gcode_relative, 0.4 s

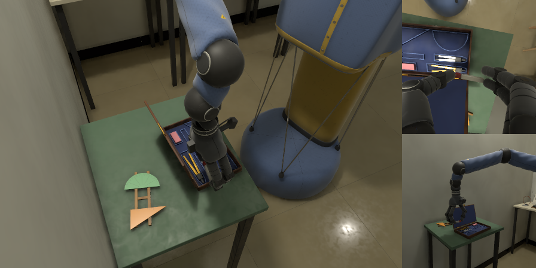R 793 139 96, -10 4 -99, 21 98 1, 57, tips 0 -41 170, 15 35 171, -15 43 172. Camera 1141 470 844, -43 -45 -78, -75 66 2

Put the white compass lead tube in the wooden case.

G91 G1 X-38.4 Y-98.3 Z-5.7 A-1.3 B0.6 C5.2 S41.8
